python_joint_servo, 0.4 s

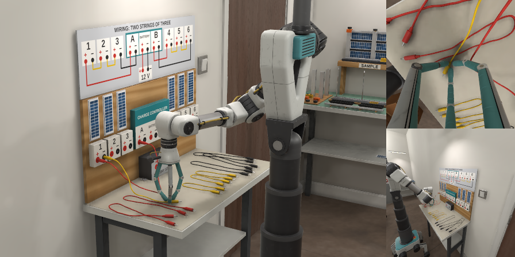R joints 40 19 -78 102 42 -92 129, 431 32 818, 0 0 -100, 62 -78 0, 12, tips 0 -12 200, 11 6 199, -11 6 199. Torso joints 514. Base. Camera -625 1631 1631, 49 -83 -27, -86 -51 0
arm.servo_j([0.691, 0.324, -1.369, 1.777, 0.736, -1.610, 2.243])
arm.gripper.move(0.012)
arm.move_thumb(0.000, -0.012, 0.200)
arm.move_index(0.011, 0.006, 0.199)
arm.move_middle(-0.011, 0.006, 0.199)
torso.move(0.514)
base.move(0.000, 0.000, 0.000)

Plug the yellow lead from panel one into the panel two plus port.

arm.servo_j([0.695, 0.324, -1.387, 1.759, 0.736, -1.584, 2.245])
arm.gripper.move(0.009)
arm.move_thumb(0.000, -0.013, 0.200)
arm.move_index(0.008, 0.005, 0.199)
arm.move_middle(-0.008, 0.005, 0.199)
